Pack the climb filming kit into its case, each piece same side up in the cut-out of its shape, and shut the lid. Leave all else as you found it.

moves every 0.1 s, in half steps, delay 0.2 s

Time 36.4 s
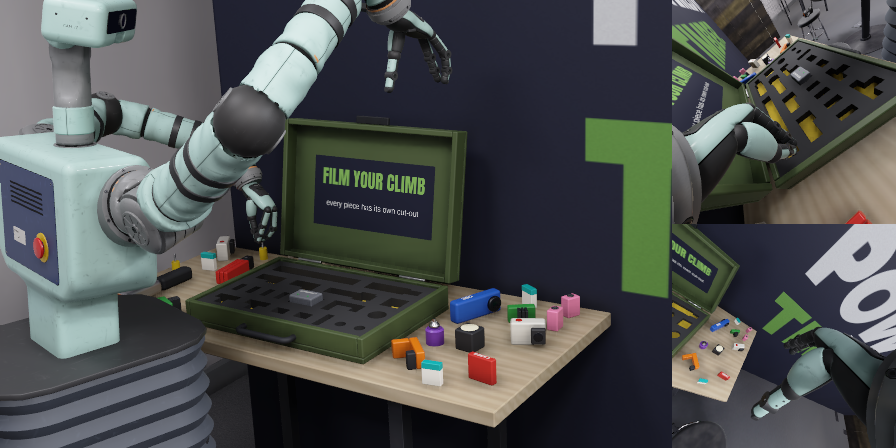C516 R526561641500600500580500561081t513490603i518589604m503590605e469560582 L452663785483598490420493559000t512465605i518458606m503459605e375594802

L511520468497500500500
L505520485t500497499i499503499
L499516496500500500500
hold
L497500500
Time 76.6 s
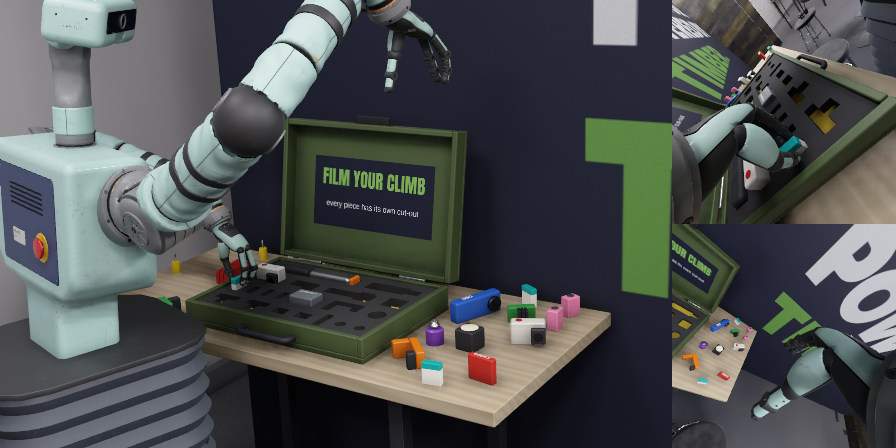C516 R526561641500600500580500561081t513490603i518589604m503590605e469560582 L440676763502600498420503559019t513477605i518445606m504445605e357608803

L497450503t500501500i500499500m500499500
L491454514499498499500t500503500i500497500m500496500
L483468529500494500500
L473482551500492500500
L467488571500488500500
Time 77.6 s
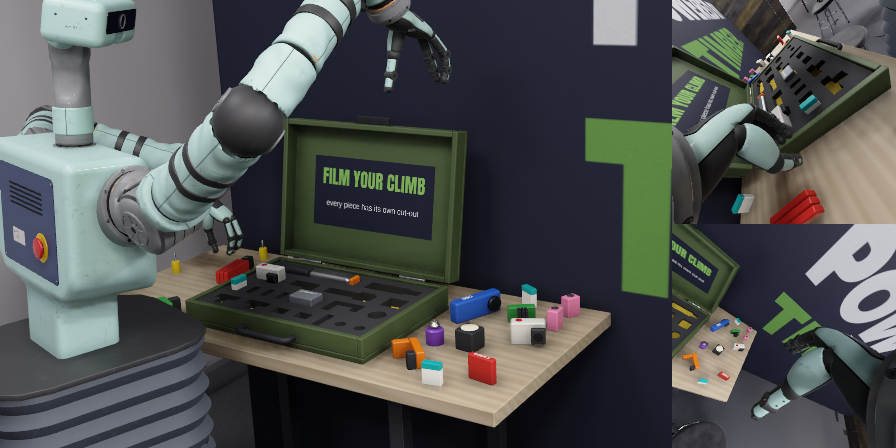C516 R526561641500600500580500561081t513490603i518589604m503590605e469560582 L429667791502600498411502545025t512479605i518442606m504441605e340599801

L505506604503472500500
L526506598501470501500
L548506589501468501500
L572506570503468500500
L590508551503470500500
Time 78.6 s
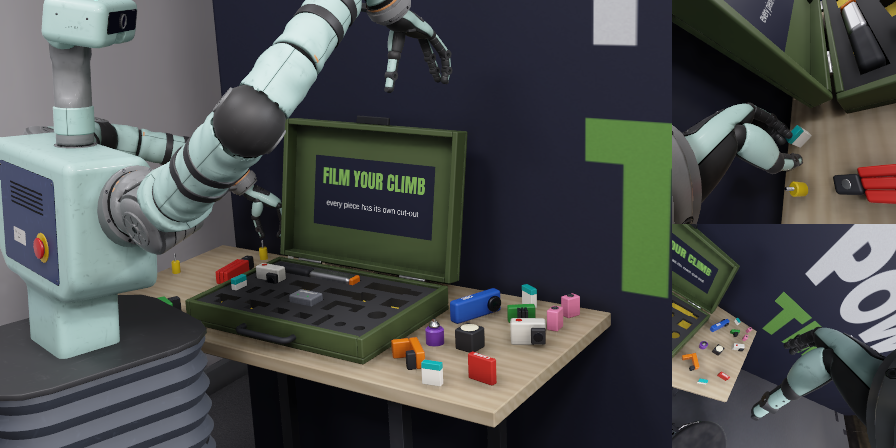C516 R527561641500600500580500561081t513490603i518589604m503590605e469560582 L457673829500600499400500497025t512479605i518442606m504441605e370608802

L524516494
L510508496
hold
hold
hold
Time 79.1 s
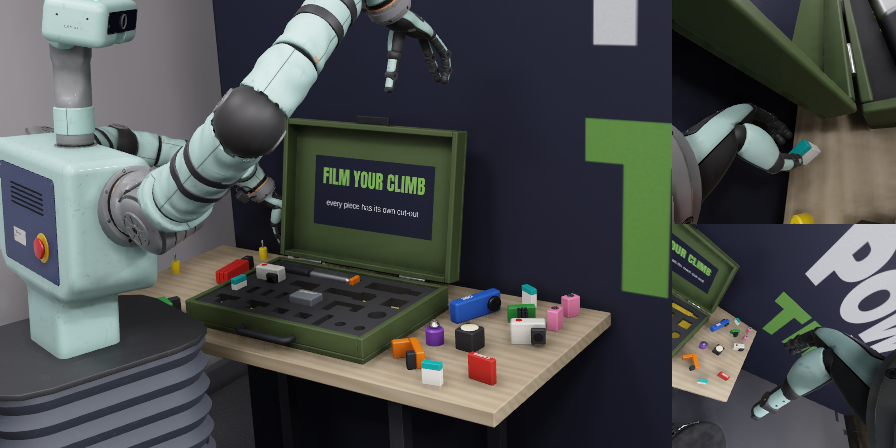C516 R526561641500600500580500561081t513490603i518589604m503590605e469560582 L464677828500600500400500494025t512479605i518442606m504441605e377611800

L499498499
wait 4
L497508497
L497522497t500495500i500505500m500503500
L497522500t500493500i500507500m500505500
L497516500i500507500m500505500
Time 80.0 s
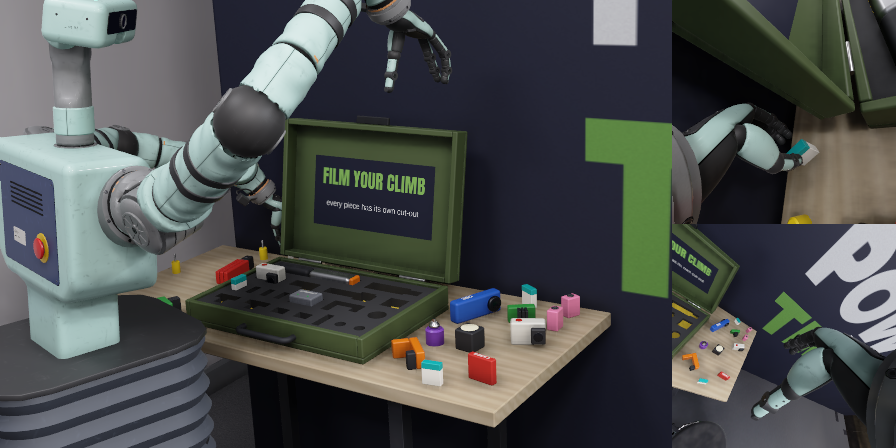C516 R526561641500600500580500561081t513490603i518589604m503590605e469560582 L464680828500600500400500494024t512479605i518443606m504442605e377613800

Lt500494500i500507500m500505500
L499500499t500495500i500507500m500505500
Lt500499500i500503500m500505500
Li500502499m500506500
Lt501495498i499506498m500501499
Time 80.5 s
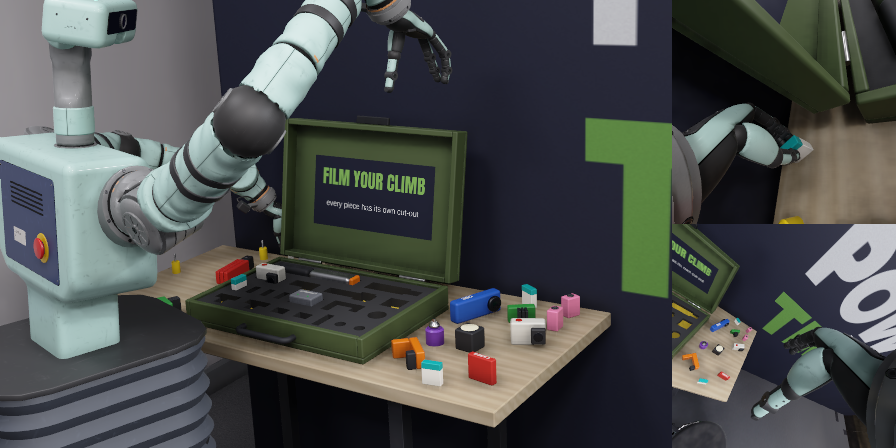C516 R526561641500600500580500561081t513490603i518589604m503590605e469560582 L464682828500600500400500494010t512473605i518451607m504449606e378614800

L497498500t501489497i499509498m500501499
Lt502484495i499511496m500502498
Lt502482494i499513495m500504498
hold
hold
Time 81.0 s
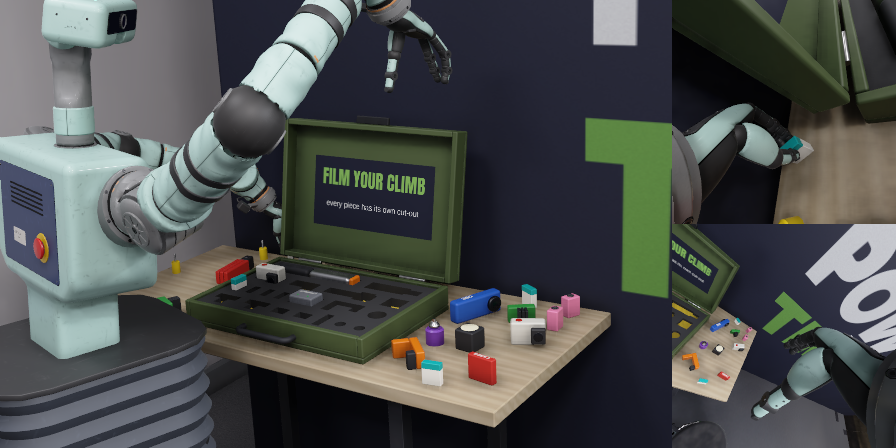C516 R526561641500600500580500561081t513490603i518589604m503590605e469560582 L464683828500600500400500494008t512472605i518452606m503450605e378614800

L499484499
L496470498
L483462499501502501500
L466458498501504501500
L448454496501510504500
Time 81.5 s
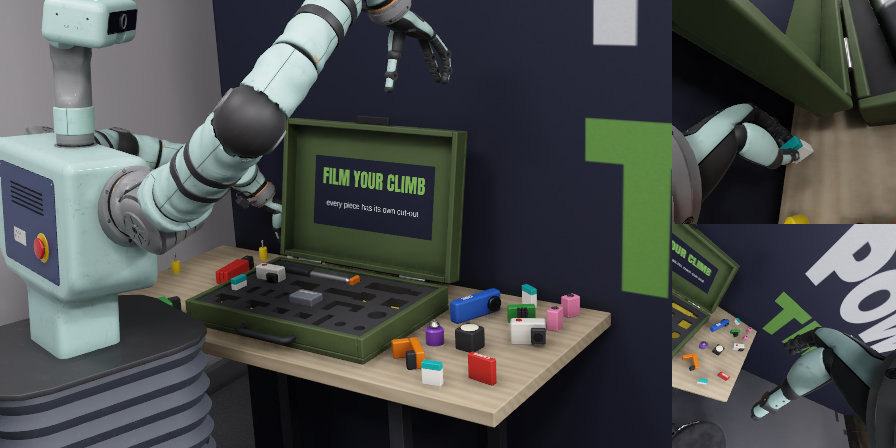C516 R526561641500600500580500561081t513490603i518589604m503590605e469560582 L463679828500600500400500494008t512472605i518452606m503450605e377612800

L428452492501514504500
L414460483503518506500e427460509
L409470472502522509500e428460504
L416478452504526510500
L427482434504528510500
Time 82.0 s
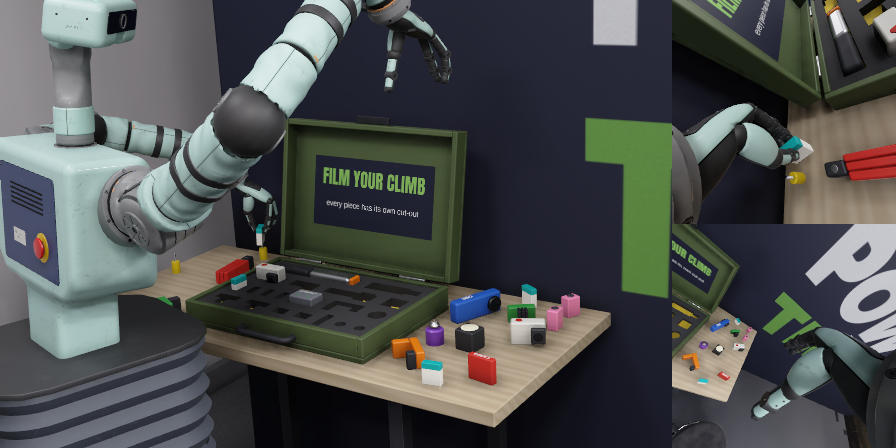C516 R526561641500600500580500561081t513490603i518589604m503590605e469560582 L443667824495600504400495508008t512472605i518452606m503450605e357600803

L450482418504528510500
L471484405504526510500
L492484399504524510500
L508484398504522507500
L519484399503520506500
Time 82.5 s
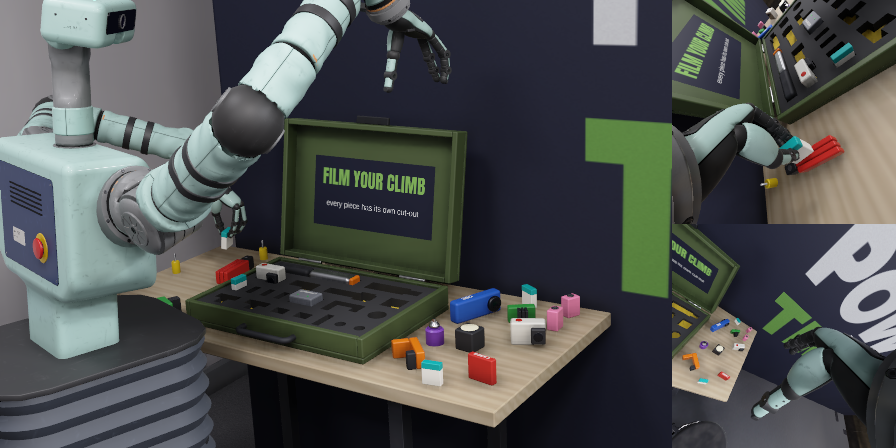C516 R526561641500600500580500561081t513490603i518589604m503590605e469560582 L431663802488599512406485532008t512472605i518452606m503450605e346593802

L526484401503518506500
L533484403504518504500e563496505
L536486405504516504500
L538490411503512503500
L538498420501512501500
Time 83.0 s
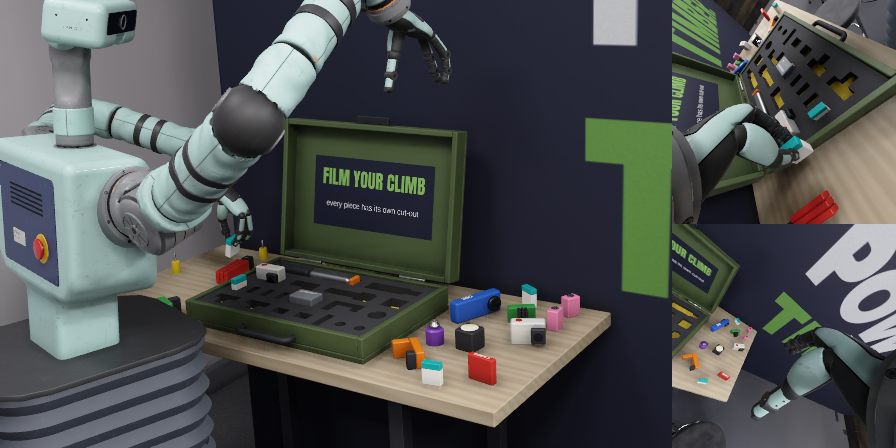C516 R526561641500600500580500561081t513490603i518589604m503590605e469560583 L439660775486597518414479546008t512472605i518452606m503450605e360592803

L532510431501510501500
L525522445503508500500
L519532461
L511540474500502500500
L505532487500502500500
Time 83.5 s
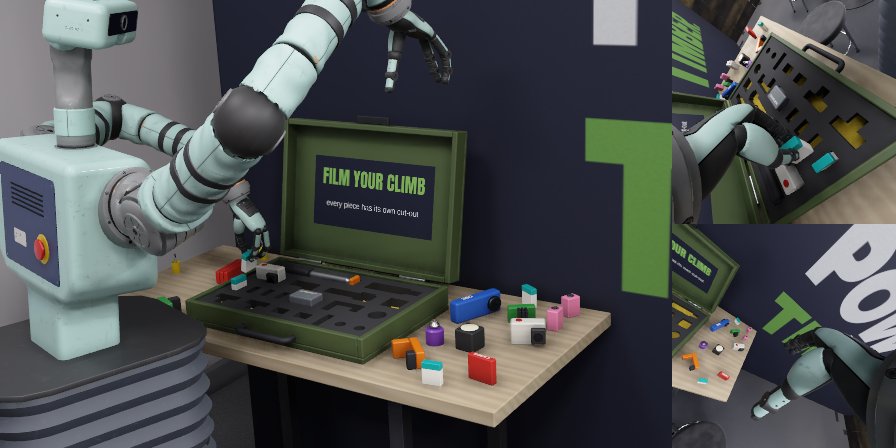C516 R526561641500600500580500561081t513490603i518589604m503590605e469560583 L448664758486597522418476553008t512472605i518452606m503450605e377597801

L499518499
L496508501
hold
hold
hold
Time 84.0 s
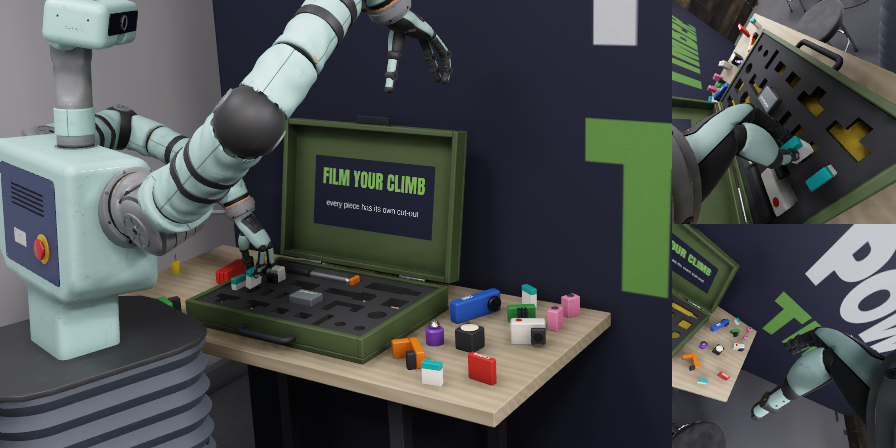C516 R526561641500600500580500561081t513490603i518589604m503590605e469560582 L449670756486597522419476553008t512472605i518452606m503450605e380601801

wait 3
L497500500497496497500
L496502498496492496500
L494504500
L497504500
L499502499
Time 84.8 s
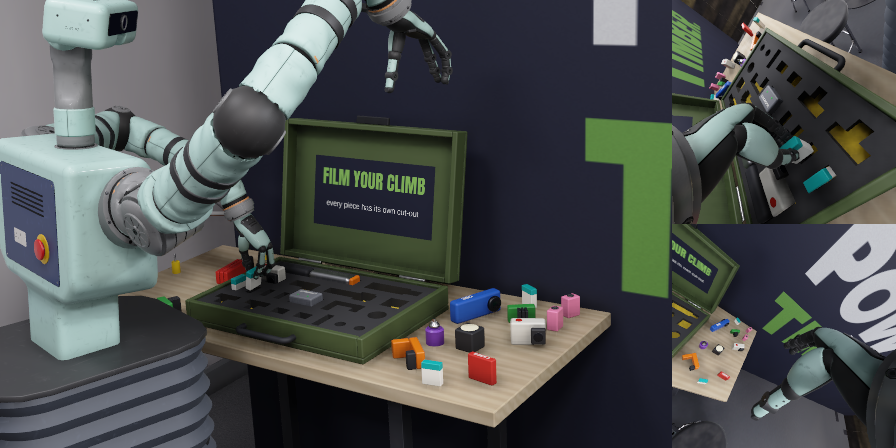C516 R526561641500600500580500561081t513490603i518589604m503590605e469560582 L449671756487597520417478551008t512472605i518452606m503450605e378602801

L499500496499500499500
L493502501488500492500
L490506509477500486500
L488510514474500483500
L488512514477500483500
